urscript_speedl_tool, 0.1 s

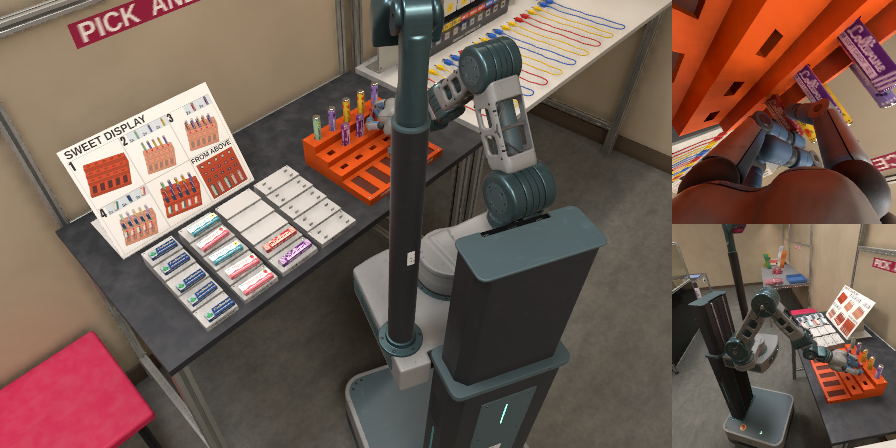R 62 925 1339, -49 47 73, -34 -88 34, 0, tips 0 23 127, 15 0 159, 0 -18 94, -20 0 162. Base. Camera 1875, -4 71 70, 100 6 0

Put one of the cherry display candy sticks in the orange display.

speedl(in_tool([0.000, 0.000, 0.000, 0.00, 0.00, 0.00]), a=5)
rq_move(255)
set_thumb([0.000, 0.000, 0.000])
set_index([0.225, 0.000, 0.074])
set_middle([0.000, 0.000, 0.000])
set_ring([-0.205, 0.000, 0.052])
set_base([0.000, 0.000, 0.00])
